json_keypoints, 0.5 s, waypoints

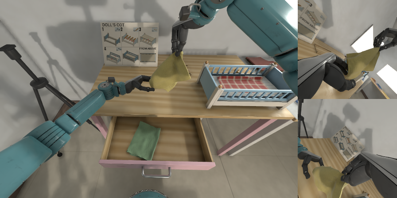R 597 -104 1097, -1 5 -100, 95 30 1, 0, tips 15 37 125, 21 51 126, 3 51 125. L 574 -23 940, -41 -91 0, -91 41 0, 27, tips 15 -26 124, 21 -68 125, 4 -68 125. Base. Head 0 49. Camera 165 0 1313, 66 0 -75, 0 -100 0
{"right": {"points": [598.0, -110.7, 1216.9, 587.9, -107.4, 1097.0, 606.9, -101.4, 1097.2], "thumb": [15.2, 36.6, 124.7], "index": [21.0, 50.5, 125.6], "middle": [3.5, 51.1, 124.9]}, "left": {"points": [623.4, 86.2, 939.3, 552.5, -13.5, 939.7, 595.6, -32.9, 939.6], "thumb": [15.2, -25.6, 124.2], "index": [21.2, -67.6, 125.3], "middle": [4.2, -68.0, 125.1]}, "base": [0.0, 0.0, 0.000], "head": [-0.001, 0.849]}

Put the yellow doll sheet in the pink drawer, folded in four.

{"right": {"points": [598.1, -110.8, 1216.7, 588.0, -107.6, 1096.8, 607.0, -101.5, 1097.0], "thumb": [18.4, 67.1, 110.9], "index": [18.7, 31.1, 116.2], "middle": [4.4, 42.3, 119.9]}, "left": {"points": [623.3, 86.2, 939.3, 559.5, -16.6, 939.8, 588.6, -29.8, 939.6], "thumb": [15.3, -32.7, 124.3], "index": [21.2, -58.2, 125.4], "middle": [4.2, -58.6, 125.2]}, "base": [0.1, 0.2, 0.000]}
